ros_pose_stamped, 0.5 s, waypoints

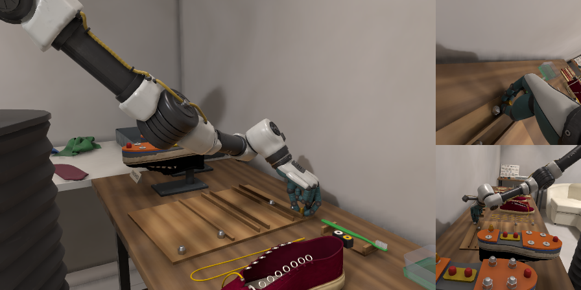R 309 -708 23, 0 0 -100, -30 -95 0, 8, tips 15 33 124, 23 52 125, 6 60 125, -10 40 61, -21 40 54. Base. Camera -602 -577 418, 97 10 -24, 10 -99 -1
pose: {position: {x: 0.3094, y: -0.7081, z: 0.0226}, orientation: {x: -0.989, y: 0.151, z: 0.000, w: 0.000}}
gripper: {position: 0.0077}
thumb: {thumb_x: 0.0152, thumb_y: 0.0334, thumb_z: 0.1243}
index: {index_x: 0.0233, index_y: 0.0523, index_z: 0.1251}
middle: {middle_x: 0.0061, middle_y: 0.0601, middle_z: 0.1253}
ring: {ring_x: -0.0096, ring_y: 0.0401, ring_z: 0.0605}
little: {little_x: -0.0206, little_y: 0.0398, little_z: 0.0544}
base: {forward: 0.0000, left: 0.0000, turn_left: 0.000}

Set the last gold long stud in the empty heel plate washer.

pose: {position: {x: 0.3096, y: -0.7082, z: 0.0339}, orientation: {x: -0.989, y: 0.149, z: 0.000, w: 0.001}}
gripper: {position: 0.0000}
thumb: {thumb_x: 0.0153, thumb_y: 0.0392, thumb_z: 0.1227}
index: {index_x: 0.0229, index_y: 0.0502, index_z: 0.1245}
middle: {middle_x: 0.0063, middle_y: 0.0559, middle_z: 0.1239}
ring: {ring_x: -0.0100, ring_y: 0.0406, ring_z: 0.0572}
little: {little_x: -0.0208, little_y: 0.0402, little_z: 0.0523}
base: {forward: 0.0000, left: -0.0002, turn_left: 0.000}
